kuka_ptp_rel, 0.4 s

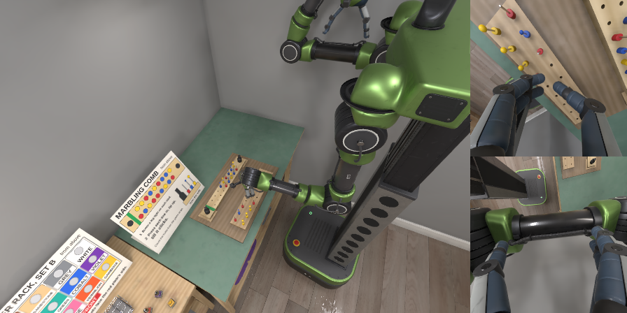R joints 0 78 130 0 112 0, 260 -219 1526, 0 0 -100, 100 0 0, 126, tips 0 -75 146, 12 74 147, -12 74 147. L joints 18 -11 115 32 -80 126, 433 275 914, 0 0 -100, 80 -60 0, 13, tips 0 16 145, 12 -14 147, -12 -14 146. Torso joints 726. Base. Camera 77 759 1898, 42 -50 -76, -83 -55 -9

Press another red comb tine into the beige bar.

R: PTP_REL {A1 0.00, A2 -0.10, A3 -0.09, A4 0.00, A5 0.15, A6 0.00}
L: PTP_REL {A1 0.74, A2 -2.18, A3 -0.35, A4 0.48, A5 2.16, A6 -1.82}
L: GRIP(13.1)
